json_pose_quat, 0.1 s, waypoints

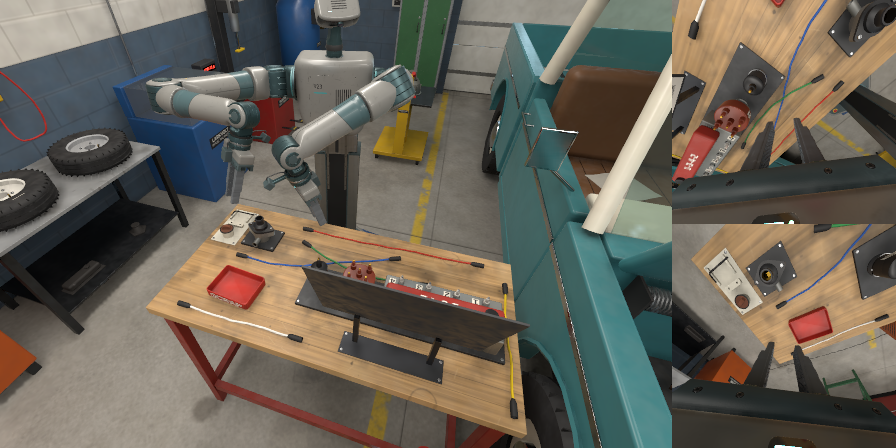R 608 -279 297, 21 -26 -94, 78 62 0, 36. L 633 -1 252, -16 25 -95, -85 -53 0, 37. Base. Camera 1394 119 915, -74 -6 -67, -9 100 0
{"right": {"position": [0.608, -0.279, 0.297], "rotation": [0.155, 0.427, 0.888, -0.073], "gripper": 0.036}, "left": {"position": [0.633, -0.001, 0.252], "rotation": [0.074, -0.866, 0.477, 0.131], "gripper": 0.037}, "base": [0.000, 0.000, 0.000]}

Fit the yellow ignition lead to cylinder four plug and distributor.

{"right": {"position": [0.608, -0.280, 0.298], "rotation": [0.154, 0.426, 0.888, -0.074]}, "left": {"position": [0.632, -0.002, 0.252], "rotation": [0.073, -0.866, 0.477, 0.131]}, "base": [0.017, 0.007, 0.048]}
